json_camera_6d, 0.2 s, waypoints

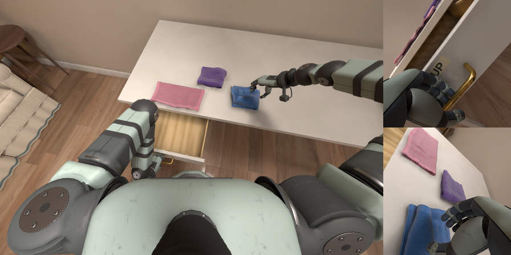R 306 -159 642, -1 41 91, -71 -64 28, 37, tips 13 15 104, 18 64 105, 3 64 105, -10 64 102. L -160 184 718, 3 23 97, -21 95 -21, 21, tips 13 -22 105, 18 -57 105, 3 -54 105, -11 -57 102. Base. Head 0 66. Camera 1446, 0 -41 -91
{"right": {"position": [0.306, -0.159, 0.642], "rotation": [-0.703, 0.648, -0.294, -0.711, -0.645, 0.280], "gripper": 0.037, "thumb": [0.013, 0.015, 0.104], "index": [0.018, 0.064, 0.105], "middle": [0.003, 0.064, 0.105], "ring": [-0.010, 0.064, 0.102]}, "left": {"position": [-0.160, 0.184, 0.718], "rotation": [0.977, 0.197, -0.079, -0.210, 0.954, -0.214], "gripper": 0.021, "thumb": [0.013, -0.022, 0.105], "index": [0.018, -0.057, 0.105], "middle": [0.003, -0.054, 0.105], "ring": [-0.011, -0.057, 0.102]}, "base": [0.000, 0.000, 0.000], "head": [-0.001, 1.150]}

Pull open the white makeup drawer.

{"right": {"position": [0.306, -0.159, 0.642], "rotation": [-0.703, 0.648, -0.293, -0.711, -0.645, 0.280], "gripper": 0.037, "thumb": [0.013, 0.015, 0.104], "index": [0.018, 0.064, 0.105], "middle": [0.003, 0.064, 0.105], "ring": [-0.010, 0.064, 0.102]}, "left": {"position": [-0.161, 0.177, 0.702], "rotation": [0.977, 0.198, -0.079, -0.211, 0.955, -0.210], "gripper": 0.025, "thumb": [0.013, -0.022, 0.105], "index": [0.018, -0.057, 0.105], "middle": [0.002, -0.064, 0.106], "ring": [-0.011, -0.057, 0.102]}, "base": [0.000, 0.000, 0.000], "head": [-0.001, 1.150]}
